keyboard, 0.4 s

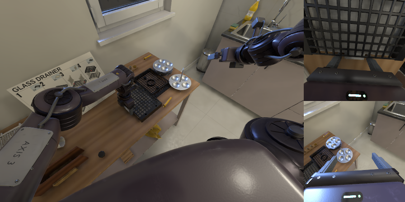R 319 304 448, 4 64 77, 100 -1 -5, 110. L -161 637 383, -7 99 -8, 68 -1 -73, 78. Base. Head -23 55. Camera 661, 0 82 57, 100 0 0

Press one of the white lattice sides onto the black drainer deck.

L> d2 r32 w2
